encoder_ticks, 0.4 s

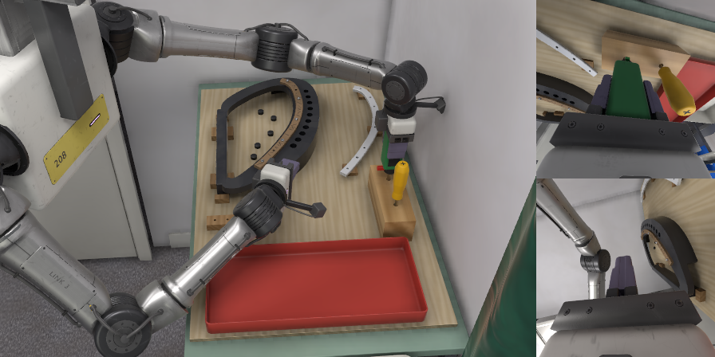R joints 35 5 -52 96 78 -41 48, 458 184 213, 6 99 -14, -1 -14 -99, 0. L joints 69 36 -60 63 67 -97 43, 655 349 188, 0 0 -100, 38 -92 0, 42. Torso joints 359. Base. Camera 738 -718 1084, -25 68 -69, 95 33 -2
2445,2106,1457,3137,2937,1582,2594,0,2827,2463,1370,2762,2809,947,2534,42,359,0,0,2048

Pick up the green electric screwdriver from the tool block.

2446,2106,1457,3138,2937,1582,2596,1,2879,2471,1364,2777,2835,899,2546,32,358,0,0,2048
